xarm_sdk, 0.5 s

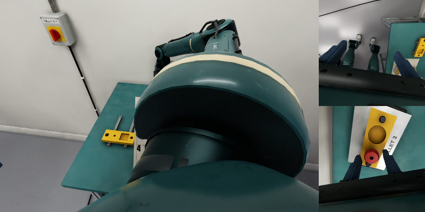R 291 -689 67, 0 -1 -100, -70 71 -1, 49. L 416 -20 287, 0 0 -100, 0 -100 0, 110. Base. Head -68 44. Camera 60 -76 582, 27 -66 -70, -93 -38 0
right.set_servo_cartesian([291.4, -688.9, 66.8, -179.5, -0.5, -135.4])
right.set_gripper_position(377)
left.set_servo_cartesian([415.9, -20.5, 286.9, 180.0, 0.0, 0.0])
left.set_gripper_position(850)
base.move(0.0, 0.0, 0.0)
head.move(-67.7, 44.5)

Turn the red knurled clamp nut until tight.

right.set_servo_cartesian([291.5, -689.6, 66.9, -179.9, -0.8, -93.9])
right.set_gripper_position(29)
base.move(0.0, 0.2, 0.0)
